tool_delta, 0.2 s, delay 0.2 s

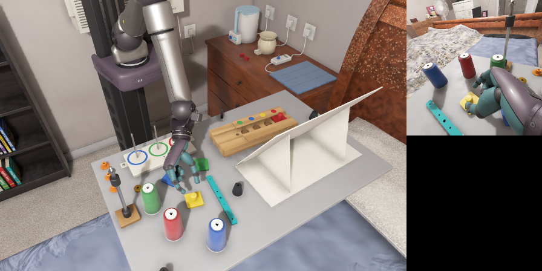R -50 692 526, 47 71 -53, -75 0 -67, 23, tips 15 20 124, 15 74 126, 6 43 74, -10 40 66, -22 39 60. Base. Camera 754, -1 68 73, 100 1 0

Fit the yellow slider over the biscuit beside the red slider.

R499501503500500500500t500500500i500500500m500500500r500500500l501500499 B500500500
